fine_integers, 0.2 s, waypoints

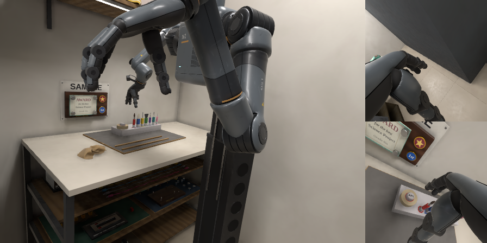R 196 -543 221, 0 -1 -100, 14 -99 1, 96, tips 17 -13 122, 29 106 123, 6 107 125, -13 40 67. L 421 359 384, 1 0 -100, -100 0 -1, 96, tips 17 13 122, 29 -106 123, 6 -107 125, -18 -107 121. Base. Camera 502 704 402, -46 -87 -20, -89 44 11
19587,-54330,22148,31276,2202,29,9600,1669,-1288,12186,2907,10613,12343,560,10676,12472,-1310,4017,6650,42053,35906,38403,-22232,22175,-112,9600,1686,1268,12194,2906,-10600,12348,560,-10692,12459,-1799,-10699,12100,0,0,0

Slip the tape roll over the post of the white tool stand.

19565,-54151,22247,31328,2207,14,9600,1689,-1305,12144,2902,10533,12362,560,10698,12469,-1332,4024,6588,42102,35823,38415,-22231,22178,-108,9600,1684,1260,12197,2905,-10594,12350,560,-10686,12460,-1800,-10704,12098,2,0,3
